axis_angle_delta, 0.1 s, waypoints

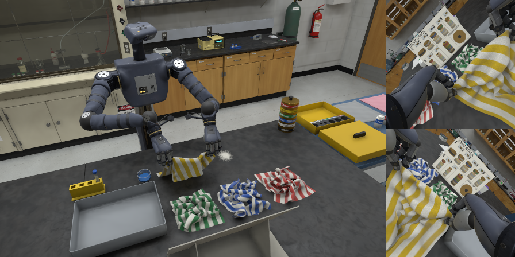R 652 -59 158, 9 1 -100, 98 17 9, 0, tips 16 39 125, 23 52 126, 9 53 126, -13 47 122, -27 49 109. L 676 142 154, 9 -3 -100, -95 31 -9, 0, tips 17 -39 125, 22 -52 126, 6 -50 126, -13 -47 122, -28 -49 109. Base. Camera 1549 -281 899, -79 31 -52, 40 92 -5

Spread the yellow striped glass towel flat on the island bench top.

right position: 0.0 0.1 2.5; rotation: -0.09 0.58 0.81 1.4; thumb: 0.6 4.6 -2.8; index: -0.5 -2.7 -1.4; middle: -0.4 -1.4 -0.8; ring: 0.0 0.0 0.0; little: 0.0 0.0 0.0
left position: -0.1 0.9 2.5; rotation: -0.32 -0.89 0.32 1.6; thumb: 0.4 -4.7 -2.8; index: -0.4 2.7 -1.3; middle: -0.1 1.3 -0.8; ring: 0.0 0.0 0.0; little: 0.0 -0.1 0.0
base: 0.0 0.0 0.0
